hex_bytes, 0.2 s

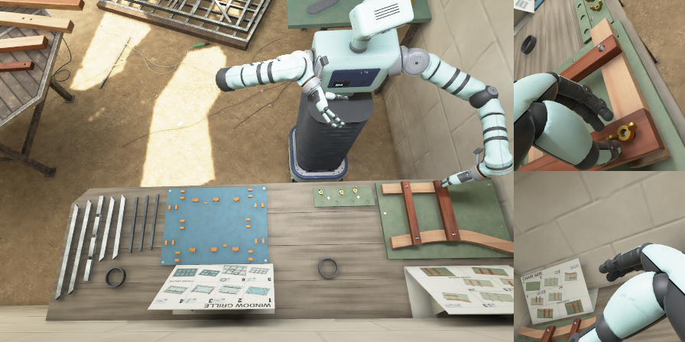R 240 799 507, 91 35 -22, -24 1 -97, 81, tips 13 -10 103, 18 89 104, 3 90 105. L 749 1173 378, 13 99 5, 94 -14 31, 19, tips 11 -24 104, 21 -56 105, 6 -55 105. Base. Camera 2136, -5 93 36, 100 5 0

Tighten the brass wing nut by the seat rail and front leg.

8008008008008008000008008008008008008008008008007FB81C8027F88A4283BFF81180C8067F380B800800800800800800800
